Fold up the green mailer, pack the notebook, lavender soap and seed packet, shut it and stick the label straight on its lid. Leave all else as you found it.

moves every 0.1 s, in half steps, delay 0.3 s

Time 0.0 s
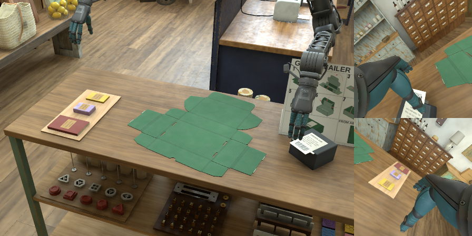C535 R394682663501600500466500406096t515488623i521606624m504606625r487607622e484643708 L600700520501600500534500594096t515512623i521394624m504394625r487393622e649649624

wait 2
R500500494500498500500
R502502485498494501500
R503504473498490504500
R504506465497486505500
R505506454498482507500e490500498
R508506445497480508500e487498501
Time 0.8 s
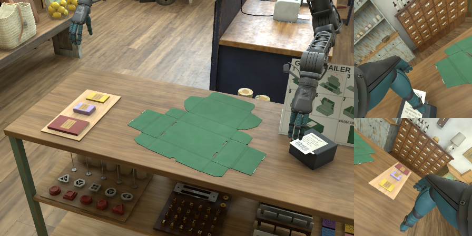C535 R394682661500600499469499405096t515488623i521606624m504606625r487607622e483643707 L600700520500600500534500594096t515512623i521394624m504394625r487393622e649649624

R513508436495476510500e487500498
R518508426494472511500e486502493
R523508416492470512500e485502492
R529510411491466514500e484502490
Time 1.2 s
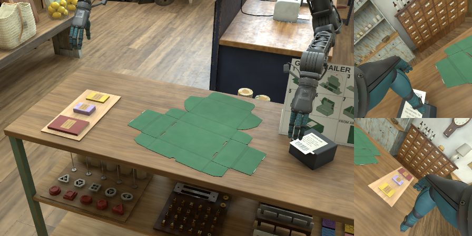C535 R395684650495600497482496402096t515488623i521606624m504606625r487607622e482644707 L600700520501600500534500594096t515512623i521394624m504394625r487393622e649649624

R536510405491464514500e481502490
R545508400488462513500e479502489
R555506396486460515500e478502490
R565504392483458514500e477502489
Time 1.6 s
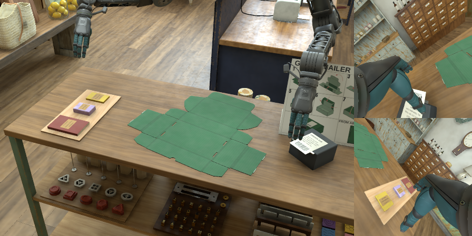C535 R401686632487599489507490401096t515488623i521606624m504606625r487607622e478644705 L600700520501600500534500594096t515512623i521394624m504394625r487393622e649649624

R575498389481458511500e473500487
R588492388478460508500e468498485
R601484391477462504500e464496486
R613476396476464497500e456492486
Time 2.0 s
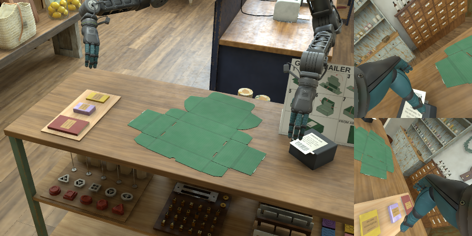C535 R413687608482595474538482409096t515488623i521606624m504606625r487607622e473644703 L600700520501600500534500594096t515512623i521394624m504394625r487393622e649649624

R624466402477466489500e447488482
R633460415480468480500e443484481
R642458434485472471500e438478480
R646458455491476463500e435472480
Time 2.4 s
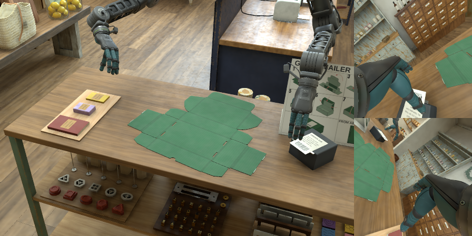C535 R436682584492589454561468427096t515488623i521606624m504606625r487607622e465643700 L600700520501600500534500594096t515512623i521394624m504394625r487393622e649649624

R643464478499478459500e433468479
R639472501509480455500e433462479
R629482523519484454500e436456479
R614492539527488455500e438452480
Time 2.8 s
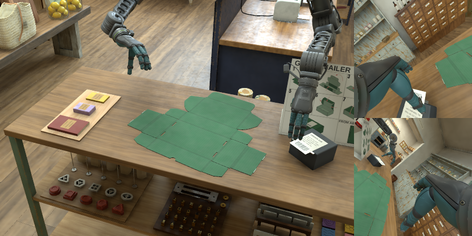C535 R468673571520583448564448444096t515488623i521606624m504606625r487607622e452639696 L600700520501600500534500594096t515512623i521394624m504394625r487393622e649649624

R598502555537492457500e442448482
R580514568545498461500e444442485
R564522577549504465500e448438487
R545530582554510471500e454438487
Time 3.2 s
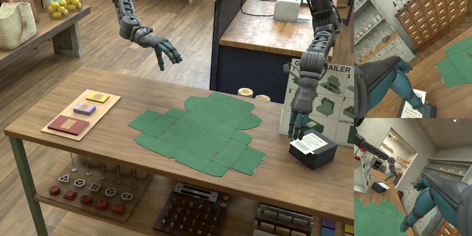C535 R496670577552578464552438441096t515488623i521606624m504606625r487607622e438629691 L600700520501600500534500594096t515512623i521394624m504394625r487393622e649649624

R527534577557518477500e458438486
R511536562555528484500e466444485
R497538540550536493500e474456486
R488536516540542503500
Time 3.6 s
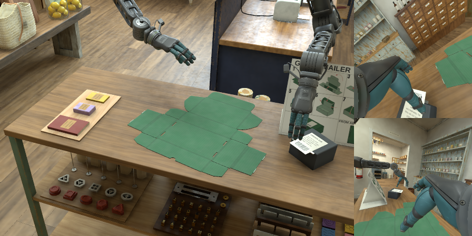C535 R509675595569572490535455418096t515488623i521606624m504606625r487607622e426616688 L600700520500600500534500594096t515512623i521394624m504394625r487393622e649649624

R480532496529542512500e488486484
R478526484523538517500e493498480
R480524480517532520500e496506477
R480520480514530522500e499512477
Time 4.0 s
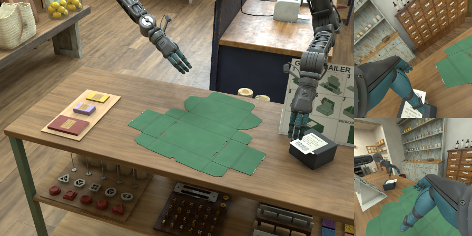C535 R509683602570572495507486401096t515488623i521606624m504606625r487607622e421607685 L600700520500600500534500594096t515512623i521394624m504394625r487393622e649648624

R479516482514526522500e499512477
R478514487515522524500e500514476
R479512494515520524500e502514477
R480512501515518524500e499512474
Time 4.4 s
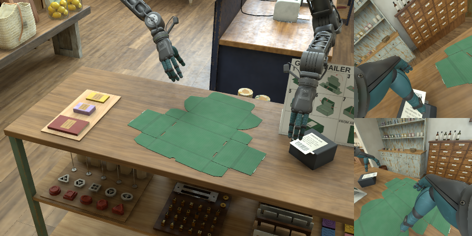C535 R504688598556582490484499401096t515488623i521606624m504606625r487607622e420608681 L600700520501600500534500594096t515512623i521394624m504394625r487393622e649649624

R480510507515516524500e499510474
R479506510515514524500e499508474
R481504514517510522500e500506476
R482504516516508521500e499506477
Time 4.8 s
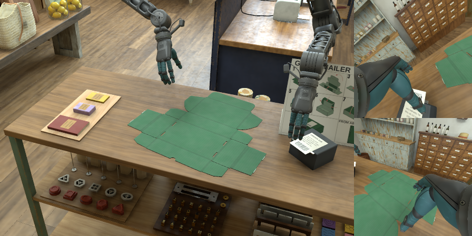C535 R498692597540591493470506405096t515488623i521606624m504606625r487607622e419610676 L600700520501600500534500594096t515512623i521394624m504394625r487393622e649649624

R483502517514508519500e500506479
R483500517513506518500e500504482
R483498517514504517500e500502482
R483498517513504515500e498502483
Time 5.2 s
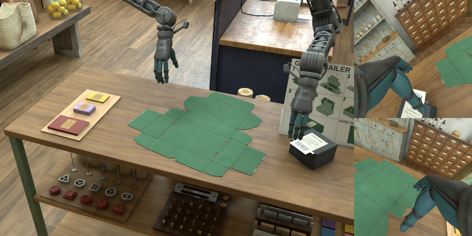C535 R494693601524597502461512409096t515488623i521606624m504606625r487607622e419611670 L600700520501600500534500594096t515512623i521394624m504394625r487393622e649649624

R488498516512504514500e500502484
R488498513511502512500e501502486
R489496512508502509500e501500489
R491496511505502509500e499500490
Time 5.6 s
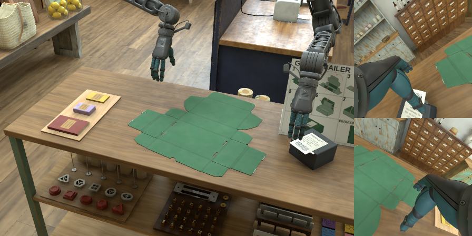C535 R490693605513599511456515411096t515488623i521606624m504606625r487607622e419612667 L600700520500600500534500594096t515512623i521394624m504394625r487393622e649649624

R494498508504500507500
R497500503503500503500
hold
hold
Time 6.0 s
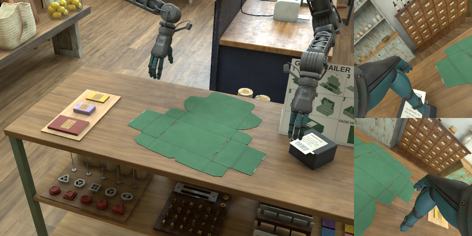C535 R487692608506599516454517413096t515488623i521606624m504606625r487607622e419612664 L600700520500600500534500594096t515512623i521394624m504394625r487393622e649649624

hold
Rt500508501i500493501m500492500r500492500 L478492527503510497500t500492501i500507501m500508500r500508500
Rt500512501i500488501m500488500r500488500 L457482557508520493500t500496501i500502501m500501500r500506500
Rt500512501i500486501m500488500r500488500 L449480569509522492500t500483504i500510503m500507501r500508500
Rt500512500i500488500m500488500r500488500 L450480568509522492500t500496500i500505500m500505500r500505500
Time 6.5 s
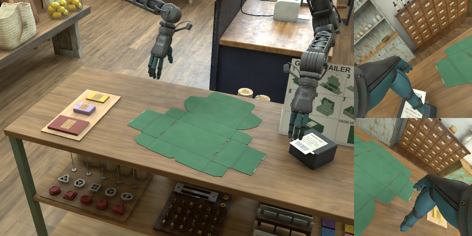C535 R487692608505598517454517413096t515488623i521606624m504606625r487607622e419612664 L600700520500600500534500594096t515512623i521394624m504394625r487393622e649649624

Rt500504500i500499500m500499500r500494500 L449480566509522492500i500503500m500504500
Rt500515500i500493500m500496500r500494500 L447480567510522494500i500499498m500503499
Rt500503500i500499500m500499500r500496500 L447480567510524494500t500498500i499500500m500502500
Rt501515500i500491500m500494500 L453480562510522494500t500483501i500510501m500507500
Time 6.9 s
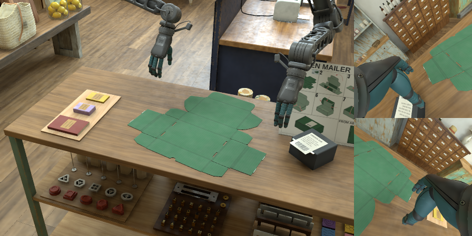C535 R487692608505598517454517413075t515501624i521591626m504593625r488593622e419612664 L590696534506600505548493588083t515500626i521403627m504401626r488402622e651647626

Rt500497500i500499500 L472488538506512495500t500501500i500501500m500501500
Rt500507500i500496500m500498500 L491496514
Rt499494500i500502500m500498500 L498500501t500510499m500497500
Rm500499500 L500500500501500502500
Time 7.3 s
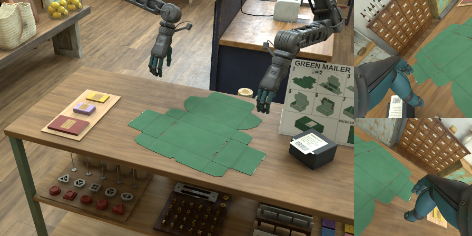C535 R487692608505598517454517413062t515511625i521586626m504589625r488586622e419612664 L580692548513599510561484578078t515498625i520405626m504405625r488404622e651647626

hold
hold
hold
L499500498e527486473
